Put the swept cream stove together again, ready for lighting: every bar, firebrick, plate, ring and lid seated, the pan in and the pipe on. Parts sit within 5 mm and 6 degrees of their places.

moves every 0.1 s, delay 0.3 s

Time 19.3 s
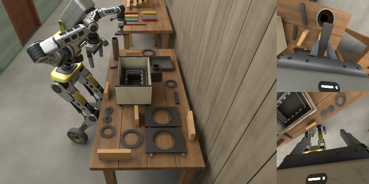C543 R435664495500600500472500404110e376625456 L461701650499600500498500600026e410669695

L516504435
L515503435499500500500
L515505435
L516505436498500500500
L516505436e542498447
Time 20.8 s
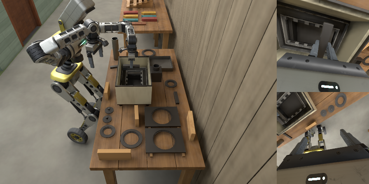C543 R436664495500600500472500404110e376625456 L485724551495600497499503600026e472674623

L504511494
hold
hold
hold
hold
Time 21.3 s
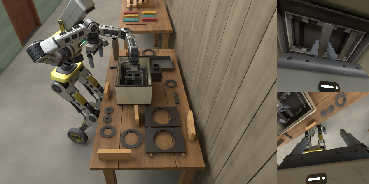C543 R436664495500600500472500404110e376625456 L487734543496600496499504600026e472679615

hold
L501504500
L502508500499500501500
L503507500498500500500
L504502500498500499500
L502503500497500497500
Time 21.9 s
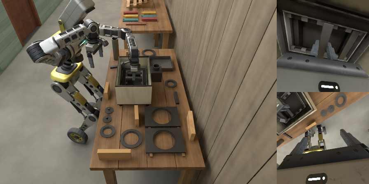C543 R436664495500600500472500404110e376625456 L488737543495600496498504600026e472680615

L501506500496500496500
L500505502497500497500
L500502504500499499500
L500502502505499500500
L500504499509500500500
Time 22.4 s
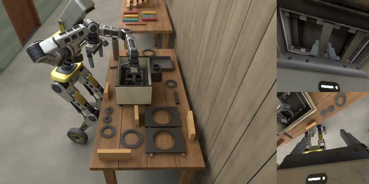C543 R436664495500600500472500404110e376625456 L488739544500600490499510600026e471682619

L500505499507500500500
L500504499
L500502500
hold
hold
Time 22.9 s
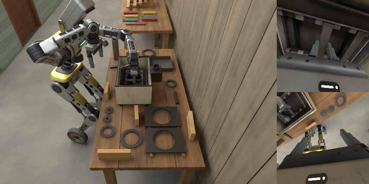C543 R435664495500600500472500404110e376625456 L488742543500600500498500600026e471681614

L500500500500500500510
L500500500500500500505
hold
hold
L499495500
L499485500
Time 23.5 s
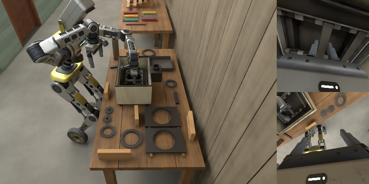C543 R435664495500600500472500404110e376625456 L488742543500600500498500600031e471681613

L500471500
L500459500
L500451500
L500447500
L500453500
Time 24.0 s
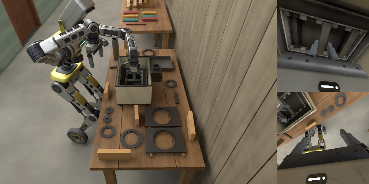C543 R435664495500600500472500404110e376625456 L488727543500600500498500600031e472676614

L500464500
L500478500
hold
L500499500
hold
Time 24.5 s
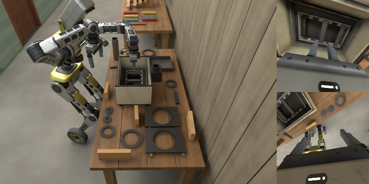C543 R435664495500600500472500404110e376625456 L488708544500600500498500600031e472665613

hold
B499500497
B495500489
B491500476
L499499499 B486500463
R499500499 B482501452
L499499499500501499500 B479501443
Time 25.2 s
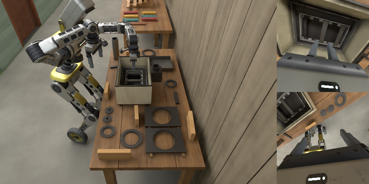C543 R431664493500600500468500405110e370625457 L485708540499600500502500600031e471665610

R498499500 B476502435
B474502429
B473502425
R500500500 L500500500 B473502424
B473502426
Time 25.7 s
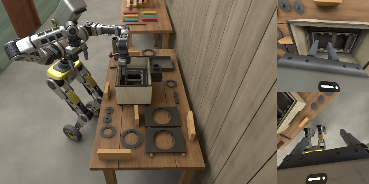C543 R400663486500600500448500415110e333625464 L464708519500600500525500597031e466665591

B474501430
B476501435
B479501442
B482501451
R501500500 B486501462
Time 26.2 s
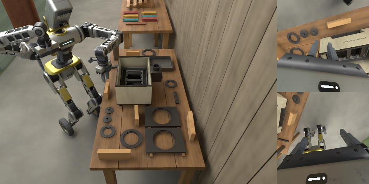C543 R362663487500600500427500432110e292625484 L433708501500600500550500586031e454665569

R501500500 L501500500 B491501475
R502500500 B496500488
L502501501500499500500 B503500493
B515500488
B531499477
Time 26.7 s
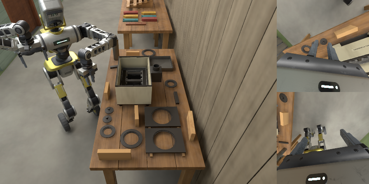C543 R346663491500600500419500442110e276625497 L417708497500600500561500579031e447665561

L500501498 B544498467
B553498459
L499500499 B557498455
B558498455
B553498458
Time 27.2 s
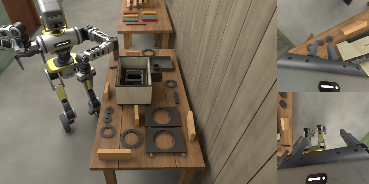C543 R346663476500600500413500450110e277625489 L418708475500600500568500574031e454665536

L500500500 B545498464
B533499474
B518499486
L501499502
B499500500
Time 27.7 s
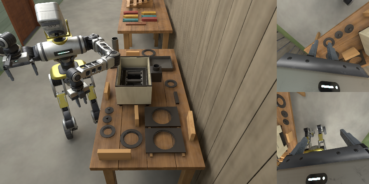C543 R343664453500600500407500463110e276625476 L414708442500600500578500563031e458665498

B500500499
B503500498
B504500497
B505500496
L500500500 B506500496
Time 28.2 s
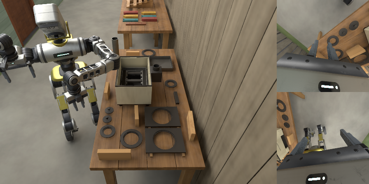C543 R342663452500600500407500464110e276625476 L413708440500600500578500562031e459665495

B507500495
B507500495
B507500494
B508500494
B509500493
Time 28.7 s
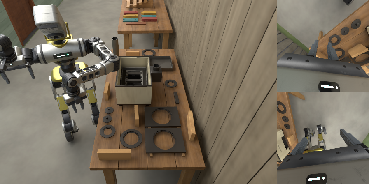C543 R342663449500600500406500466110e276625474 L412708436500600500579500561031e459665490

B509500493
B510500492
B510500492
B510500492
B510500492
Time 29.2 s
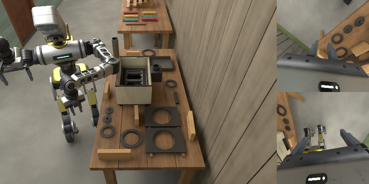C543 R341663446500600500405500468110e276625472 L411708431500600500581500559031e459665483

B511500492
B511500492
B511500492
B510500492
B510500492
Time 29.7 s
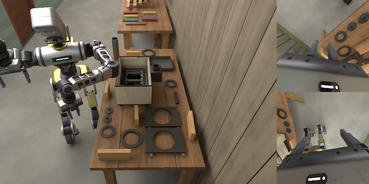C543 R340663441500600500404500471110e275625469 L410708424500600500583500556031e459665475

B510500492
B510500492
B509500493
B509500493
B508500493
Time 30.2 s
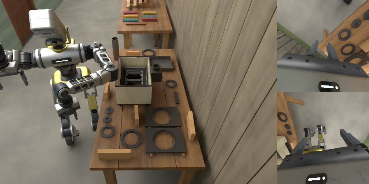C543 R338663436500600500403500474110e275625467 L407708417500600500584500554031e458665467

B507500494
B507500495
B506500496
B505500496
B504500496
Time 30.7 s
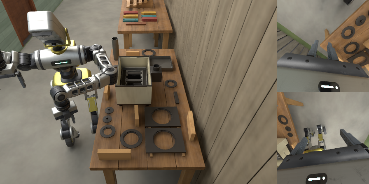C543 R337663433500600500403500476110e274625465 L406708412500600500586500552031e458665461

B504500497
hold
B502500499
hold
hold
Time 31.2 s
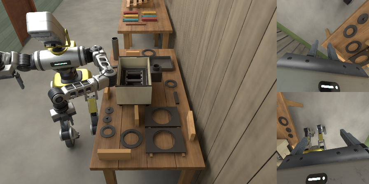C543 R337663431500600500403500477110e274625464 L405708409500600500586500550031e458665458

hold
hold
hold
hold
hold
hold
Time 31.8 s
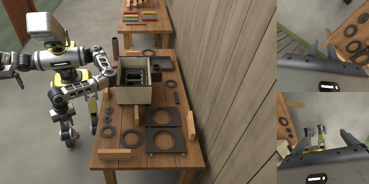C543 R337663431500600500403500478110e274625464 L405708409500600500586500550031e457665457

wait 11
L507494504
L515488510500501500500
L529489519500503499500
L541494527500504499506e540495523
L549498532500504499500e547496532
L552500535501505499500
L553502536501505499500
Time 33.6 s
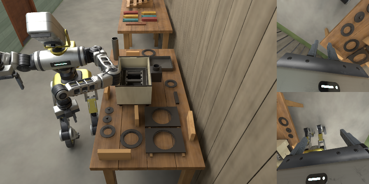C543 R336663431500600500403500478110e274625464 L414704415501600499588499548031e470663464

L554502536501505499500
L554503536501505498500
L554503536501505498500
L554502536501505499500
L553502535501505499500
